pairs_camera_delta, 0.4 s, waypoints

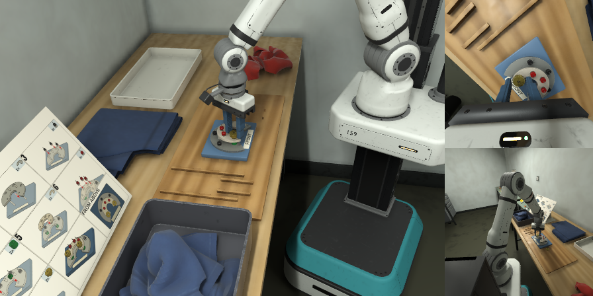R 33 -47 1103, 6 78 62, -73 -39 56, 31. Base. Camera 721, -6 -78 -62

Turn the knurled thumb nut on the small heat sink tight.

position x=+0 y=+1 z=+0 rotation rx=-3.8 ry=-44.2 rz=-34.8 | base forward=+0 left=+0 turn_left=+0.0
